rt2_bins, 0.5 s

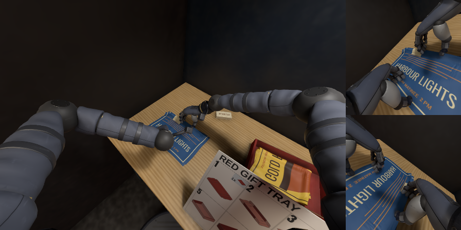R 595 -81 833, -10 10 -99, 59 81 2, 50, tips 15 14 124, 21 80 125, 4 79 125, -13 80 121, -28 82 109. L 492 28 833, 6 -11 -99, -95 -32 -2, 51, tips 15 -14 124, 21 -80 125, 4 -80 125, -12 -80 121, -28 -81 109. Base. Head 0 49. Camera 128 0 1440, 66 0 -75, 0 -100 0

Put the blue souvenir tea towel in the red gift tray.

0 128 128 116 128 128 128 121 128 128 128 128 128 128 128 128 128 128 128 128 128 128 128 128 128 116 128 128 128 120 128 128 128 128 128 128 128 128 128 128 128 128 128 128 128 128 128 128 128 128
